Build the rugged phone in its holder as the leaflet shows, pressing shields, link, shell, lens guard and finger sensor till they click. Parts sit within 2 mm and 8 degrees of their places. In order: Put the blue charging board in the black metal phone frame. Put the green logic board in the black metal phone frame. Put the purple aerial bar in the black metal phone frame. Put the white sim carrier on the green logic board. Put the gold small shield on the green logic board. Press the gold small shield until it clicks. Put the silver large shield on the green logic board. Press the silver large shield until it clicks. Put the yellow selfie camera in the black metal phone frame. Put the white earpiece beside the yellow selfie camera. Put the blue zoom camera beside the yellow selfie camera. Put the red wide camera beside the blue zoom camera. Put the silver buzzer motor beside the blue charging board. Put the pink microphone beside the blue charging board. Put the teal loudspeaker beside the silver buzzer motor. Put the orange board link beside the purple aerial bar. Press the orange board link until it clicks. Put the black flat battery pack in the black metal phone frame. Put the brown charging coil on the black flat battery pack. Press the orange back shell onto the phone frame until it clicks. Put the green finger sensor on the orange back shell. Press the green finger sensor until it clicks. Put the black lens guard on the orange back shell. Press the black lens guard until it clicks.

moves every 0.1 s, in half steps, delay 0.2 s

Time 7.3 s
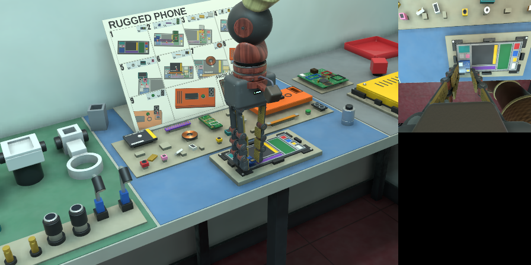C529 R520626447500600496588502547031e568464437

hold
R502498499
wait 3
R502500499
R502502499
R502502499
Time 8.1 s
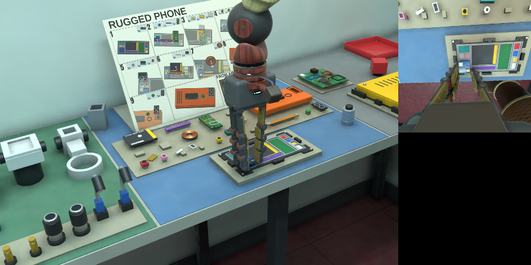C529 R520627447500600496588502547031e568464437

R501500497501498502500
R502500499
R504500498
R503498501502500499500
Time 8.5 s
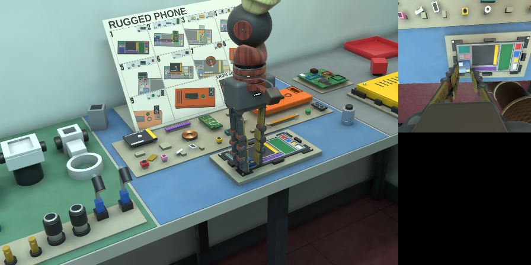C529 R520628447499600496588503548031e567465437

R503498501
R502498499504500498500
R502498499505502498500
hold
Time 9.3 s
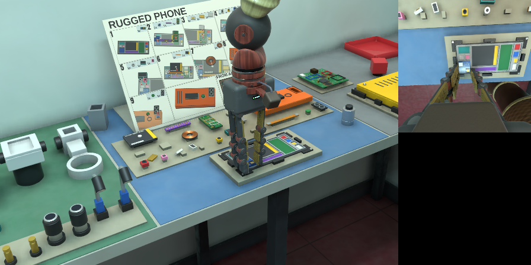C529 R520628448500600499588500548031e567465436

hold
R502498499500500500505
hold
hold
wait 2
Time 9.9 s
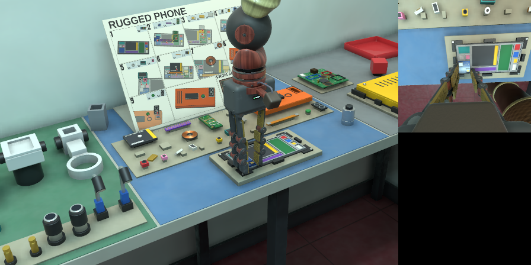C529 R520628448500600499588500548032e567465436

hold
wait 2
R504490498500500500503
R503482501
R499478512
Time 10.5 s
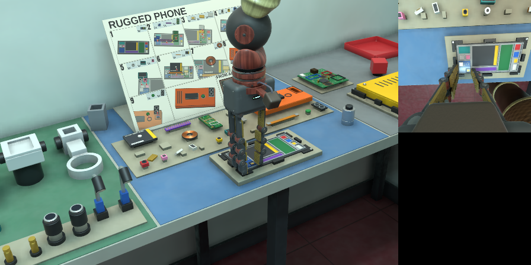C529 R520628448501600499588500548036e567465436

R492478527
R484484548
R475488568
R471494585
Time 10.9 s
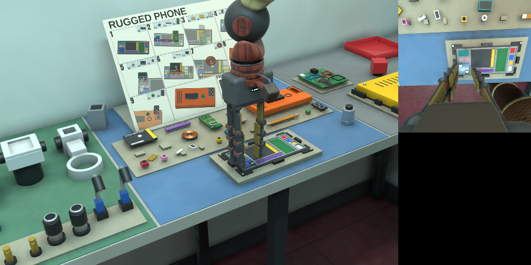C529 R518624453500600499588500548039e568464438

R468496592
R467496595
R467494595
R469496594
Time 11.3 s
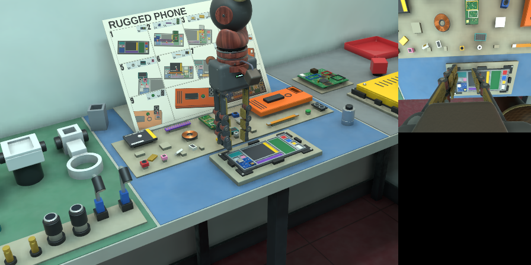C529 R511624471501600499588500548039e567468448

R467496595
R470500592
R469498590
R476502576
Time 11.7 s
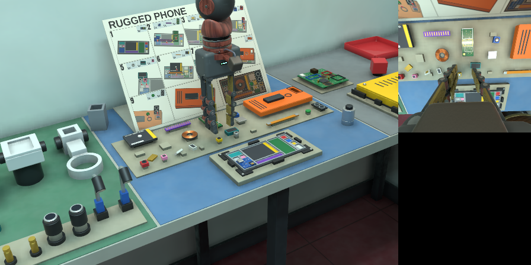C529 R504624490501600498588500548039e565475458

R480502559503500501500
R489506535
R495506518
R501504506
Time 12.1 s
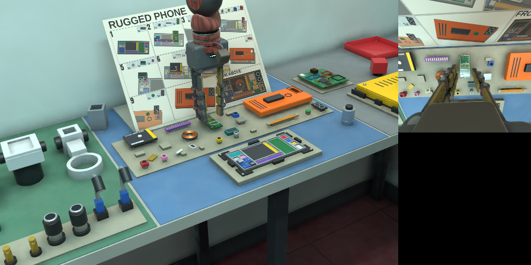C529 R500626503501600499588500548039e564481464

hold
hold
hold
hold
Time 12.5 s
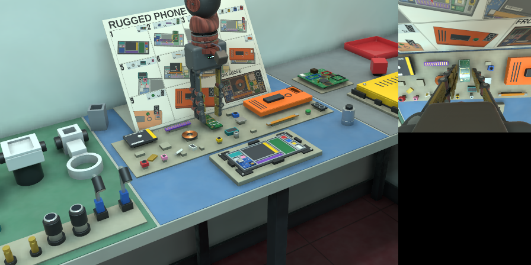C529 R500627504501600499588500548039e563482465

R501502497
R503508497
R503510497
R502508499
R502504499
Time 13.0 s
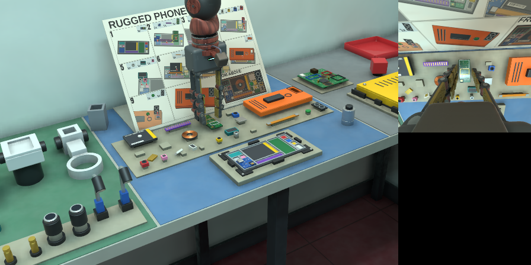C529 R500629503501600499588500548039e563483465

hold
R502498499
hold
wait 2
R504496498500500500492
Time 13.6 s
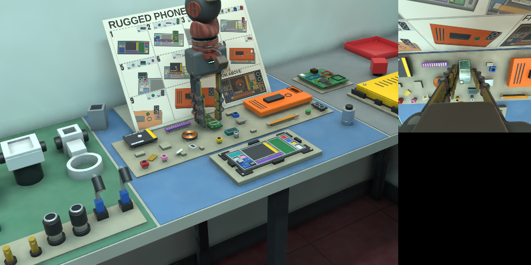C529 R500630503501600499588500548039e562484465

hold
hold
hold
R502496499
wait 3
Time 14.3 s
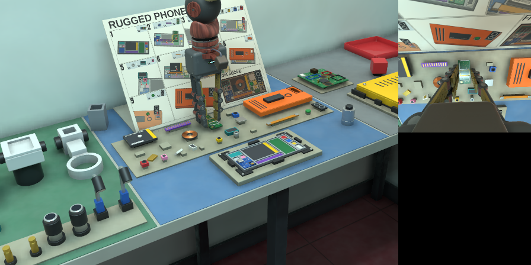C529 R500630503501600499588500548032e562484465

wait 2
R505488498
R508482494
R521476482
R535476470
R553480453502500499500
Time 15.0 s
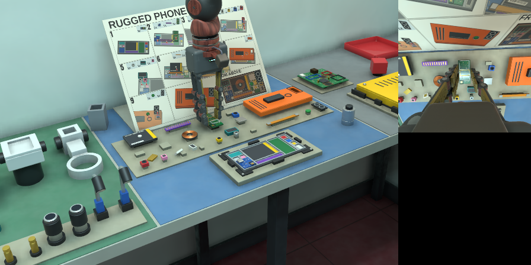C529 R501628502501600499588500548032e564482464

R567484443
R576490434
R578492433
R579496431499500498500
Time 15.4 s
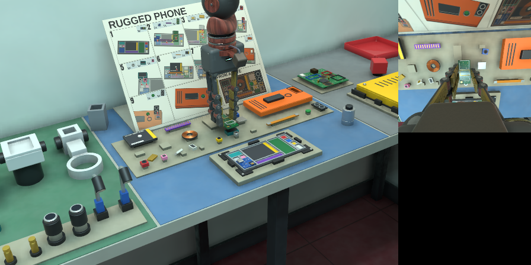C529 R513625492501600501588499548032e569472459

R579496431
R578498433501500497500
R575498437
R564500446
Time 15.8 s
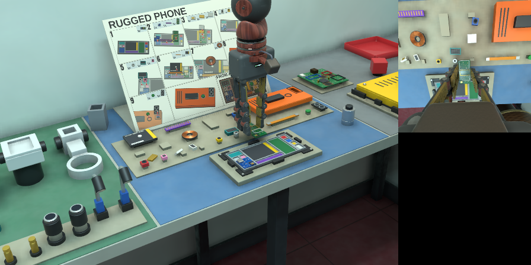C529 R529625478501600501588498548032e574464452

R551502456
R533504470
R519506483
hold
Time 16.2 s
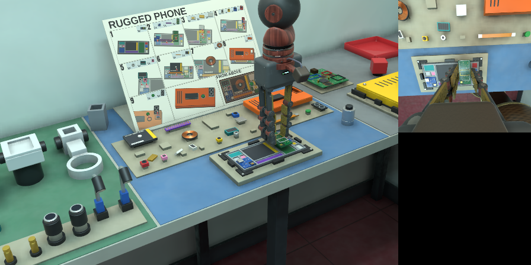C529 R539626469502600501588498548032e577461448

R505500498
hold
hold
hold
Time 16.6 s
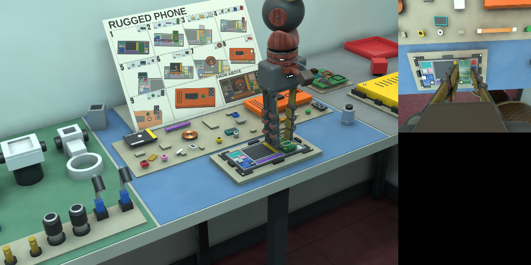C529 R540627468502600501588498548032e577461448

R502498499
R502500499
R502502499
hold
R504500498
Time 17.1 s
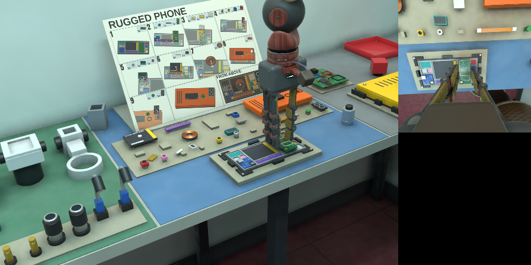C529 R540627468502600501588498548032e577462449

R504500498
hold
R501500497
R501498497498500501500
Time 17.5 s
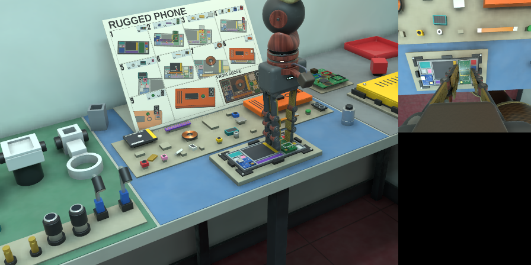C529 R540628468502600501588498548032e577462449

R501498497497500503500
hold
Re488502512
hold
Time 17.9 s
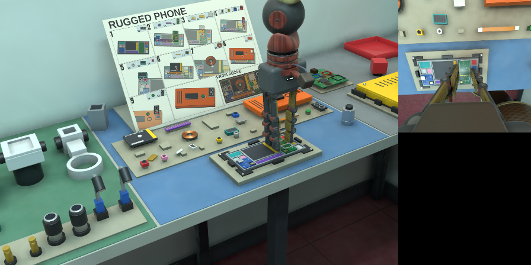C529 R540628468501600500588499547032e577462449

R502498499
hold
R504496498500500500513
hold
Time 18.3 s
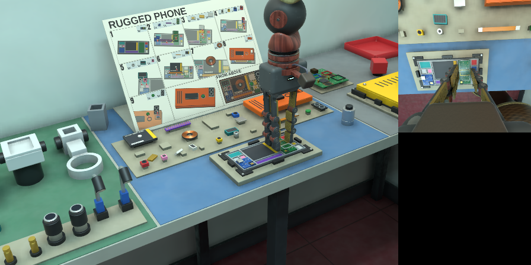C529 R540628468501600500588499548032e576462450

hold
hold
hold
hold
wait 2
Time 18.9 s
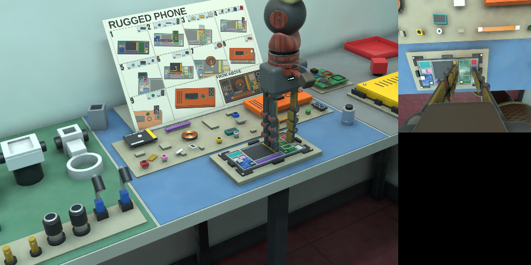C529 R540628468501600500588499548045e576462450

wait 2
R500488500498502501474
R496480502498504501500
R482478510500514500500
R466486517500526500500
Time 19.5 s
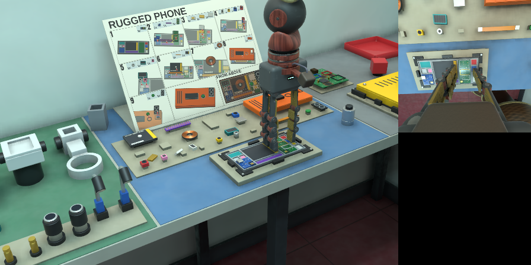C529 R539627468500600499589500546045e577461450

R442490527500542500500
R424494535500554500500
R407494543502566499500
R400494546503572501500
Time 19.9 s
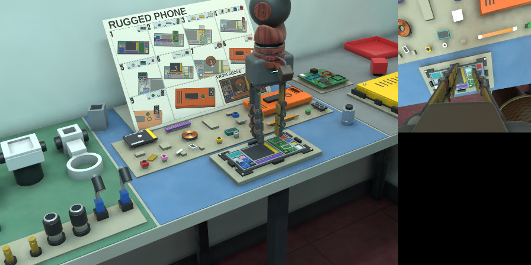C529 R529625473501600499598499522031e574463451

R395494548501576502500
R396496547501576502500
R395496550501576502500
R396498547501576502500
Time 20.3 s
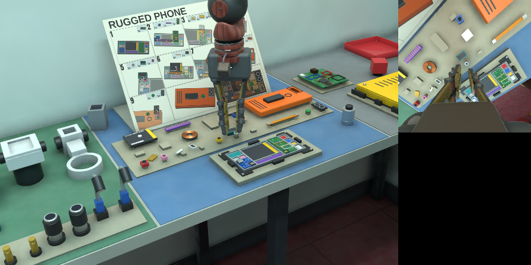C529 R507625483501600499596498471019e565472455

R398498547501574502500
R406500543503570501500
R419500540503560503500
R435502531502550504500
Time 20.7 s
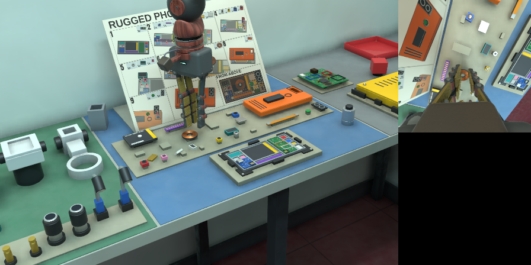C529 R486625493502600499569498428019e557485458

R459504520501534502500
R478506510501518502500
R493504503501506502500
hold
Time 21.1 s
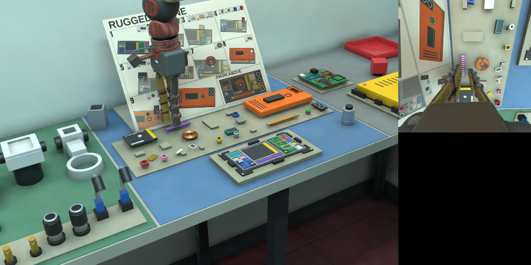C529 R476627497502600499548498412019e552495460

hold
hold
hold
R504502498
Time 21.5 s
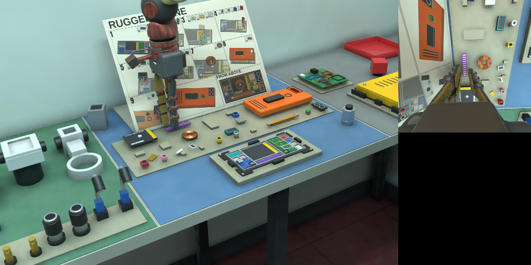C529 R476627498501600499548499412019e552495460

R505506498
R505510498501502502500
R502506499
R502504499
R502500499
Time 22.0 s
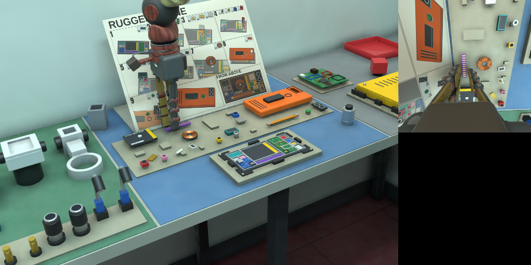C529 R476629497500600500547499412019e552496460

hold
hold
hold
hold
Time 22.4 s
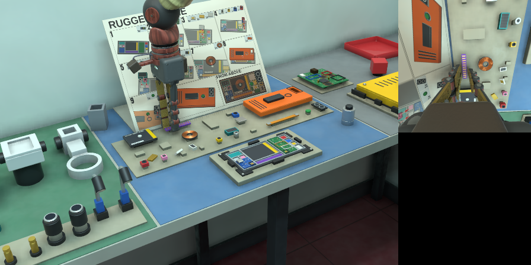C529 R476630498500600500547500412019e552496460

R504496498500500500491
hold
hold
hold
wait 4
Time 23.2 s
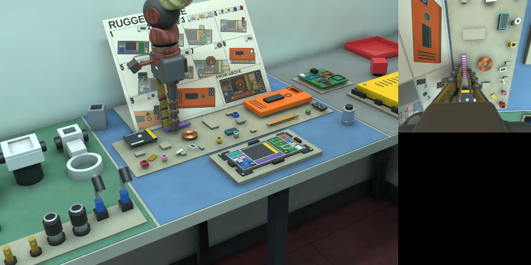C529 R476630497500600500547500412012e552496460

R505488498
R510480493
R524476481
R539476465
R559482450503500501500
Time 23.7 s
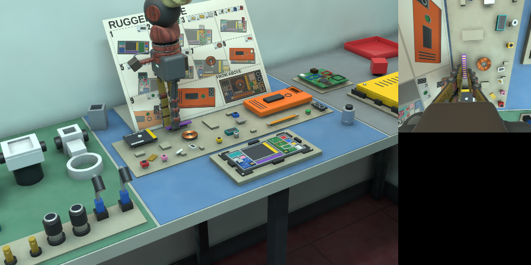C529 R478628496500600500547500412012e553493460

R569484439
R581490430
R584492428501500502500
R586494427
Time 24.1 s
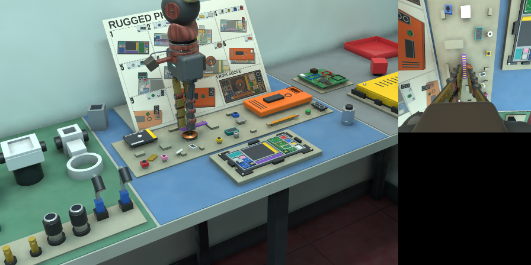C529 R491625485499600501547502412012e559480454

R588496427502498499500
R586496427502498499500
R586498427503500501500
R582498429
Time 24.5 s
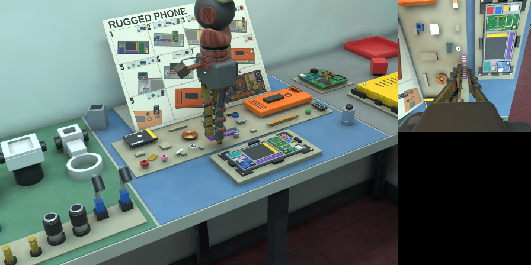C529 R508625470498600503548504412012e566469446

R580498432
R568500442500500500500
R556502454
R537504469500500500500
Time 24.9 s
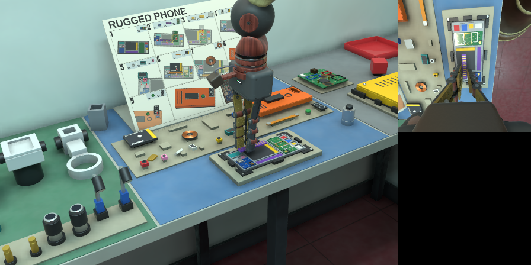C529 R523625457497600504547505412012e571462439

R521504482
R509502492
R505500498
hold
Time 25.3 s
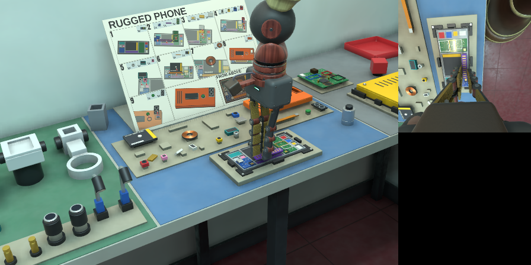C529 R528627453497600504547505412012e572462437

hold
hold
R502498499
R502502499501500502500
hold
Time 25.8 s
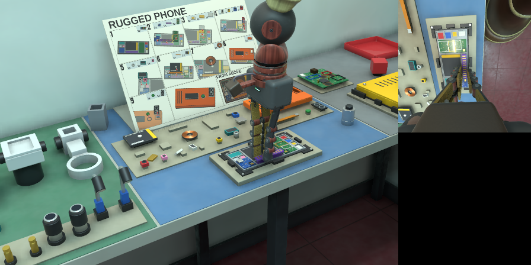C529 R528627453497600504547505412012e572462437

R504502498
hold
R504500498
R502500499499500498500
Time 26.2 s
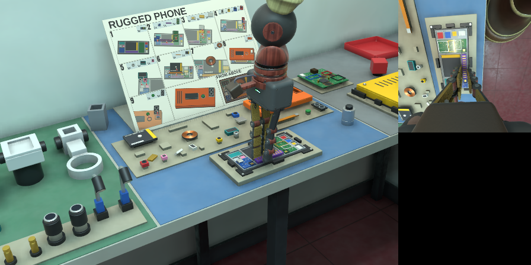C529 R529628453496600504547506412012e572462437

R504500498497500497500
R503498501494500496500
R503498501493500494500
R503498501494500496500
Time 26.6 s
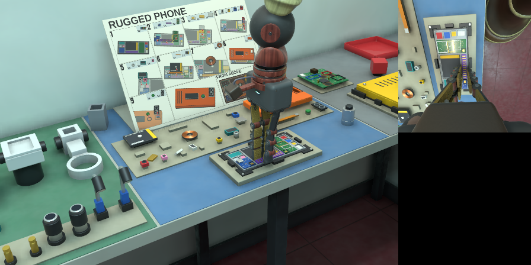C529 R529628453498600502547503412012e571463438

hold
hold
hold
R502496499500500500505
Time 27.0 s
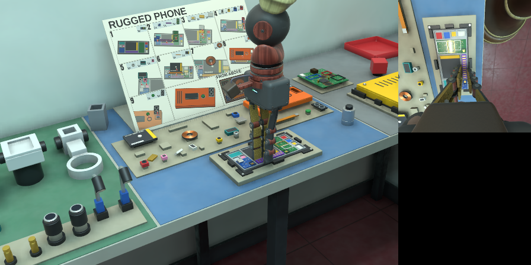C529 R529629453500600500547500412012e571463439

hold
hold
hold
hold
hold
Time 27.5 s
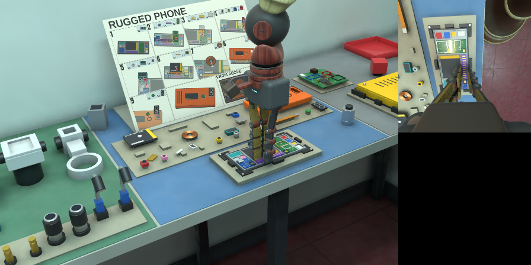C529 R529628453500600499547500412014e571463440

hold
hold
R501488497500498500510
R499480498500496500500
R490480502500488500500
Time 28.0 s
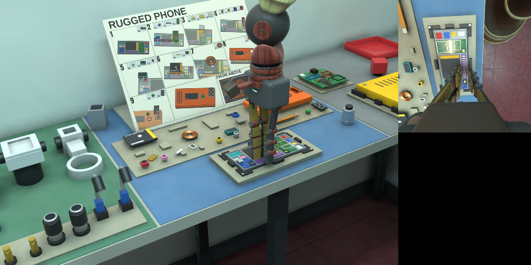C529 R529628453500600499548499412020e571463439

R482486508500476500500
R468490512500462500500
R458492514500450500500
R449494518500438500500
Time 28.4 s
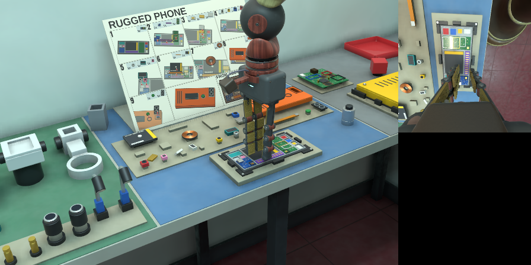C529 R525625454500600499561499420027e571463440

R443494520500432500500
R443496520500430500500
R441494519501430502500
R441496519501430502500
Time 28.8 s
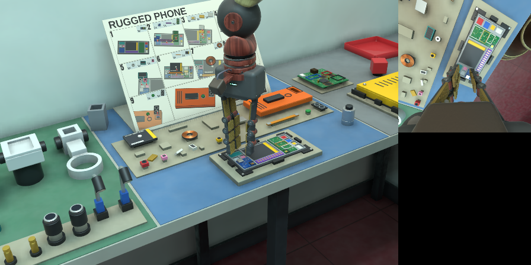C529 R513625458501600499589499455027e566467441

R441496519500430500500
R442496521500430500500
R442496521501430502500
R442496521501430502500
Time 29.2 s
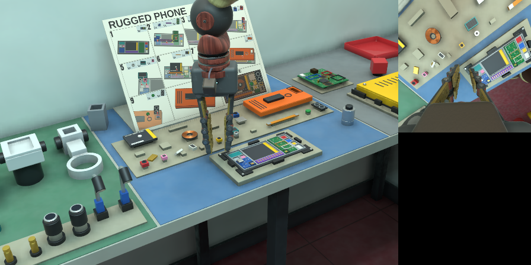C529 R501625462502600499600498502027e561472443

R441496519501430502500
R443498519500430500500
R446500517500434500500
R454500516501444502500
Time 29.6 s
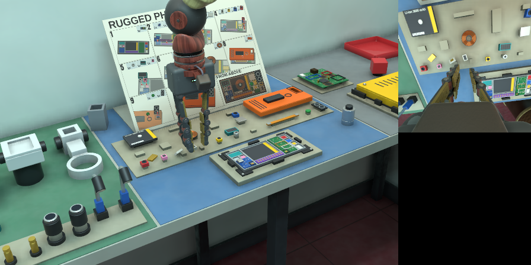C529 R489625467502600500587499549027e556478444

R464500513501456502500
R477502508501470502500
R488504503501482502500
R498502501501492502500
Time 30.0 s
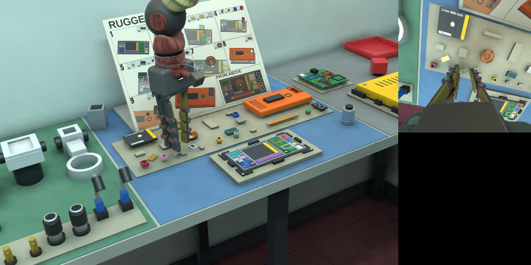C529 R480626470502600500567499574027e553484445

R502498499
R502496499500500500500
hold
hold
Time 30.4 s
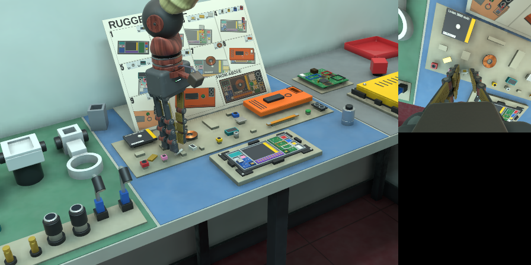C529 R480627470501600500564499577027e553485445

R504502498
R504508500
R504512500
R502510499
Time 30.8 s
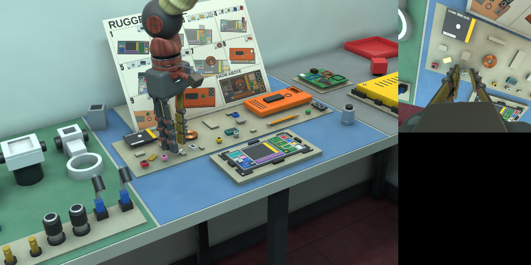C529 R480628470501600500564499577027e552486446

R502506499
R502502499
R502498499
hold
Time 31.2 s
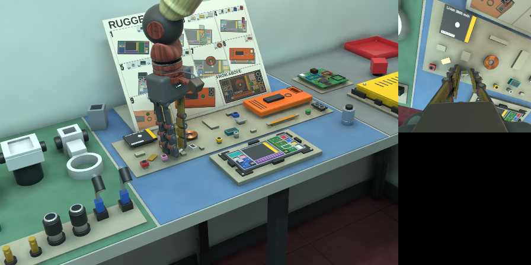C529 R480630470501600500564499577027e552487446

hold
R504496498498500501491
hold
hold
R502496499
